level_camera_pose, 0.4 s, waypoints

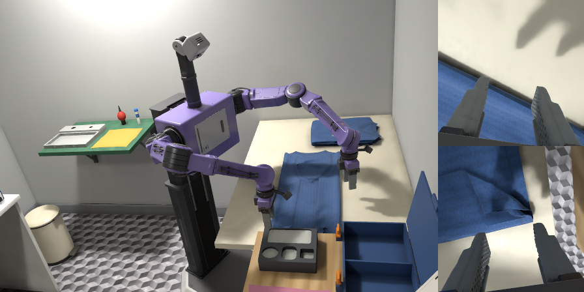R 30 994 1258, 0 100 0, -29 0 -96, 50. L 384 979 1411, 0 100 0, 9 0 -100, 50. Base. Camera 1068, -8 45 89, 99 17 0
R508749565500600500471500404050 L596745603500600500509500400050 B500500500

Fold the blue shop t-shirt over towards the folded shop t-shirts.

R516748571500600500478500402050 L596745602500600500508500400050 B500500458
